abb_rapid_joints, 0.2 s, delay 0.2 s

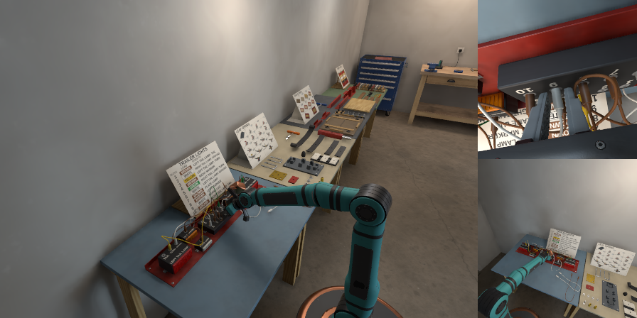R joints 38 0 115 9 18 -12, 635 -443 877, 59 -41 -70, 56 83 -1, 20. Base. Camera 584 721 1859, -2 -87 -49, -100 4 -1
MoveAbsJ [38.5,0.5,115.5,9.2,18.3,-11.9], vmax, fine, tool0;
g_MoveTo 19.9;
Set_base [0.0,0.0,0.0];

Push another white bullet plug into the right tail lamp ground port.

MoveAbsJ [39.1,-2.6,114.9,10.0,23.0,-11.5], vmax, fine, tool0;
